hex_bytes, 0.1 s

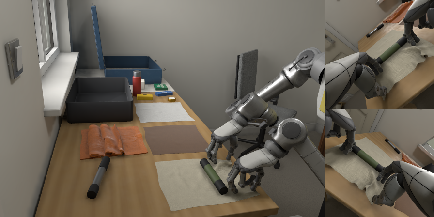R 250 532 874, 0 100 0, -95 0 -30, 46, tips 13 20 135, 26 82 136, 7 82 135, -11 44 71. L 287 531 704, 0 100 0, 99 0 12, 45, tips 14 -20 134, 26 -81 135, 7 -81 135, -11 -44 72. Base. Camera 551, 2 36 93, 100 -5 0

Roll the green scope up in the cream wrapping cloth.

8017FF8118008008008D880080080080080080080080080080080080080080080080080080091F800800800800800800800800800800800800800800800
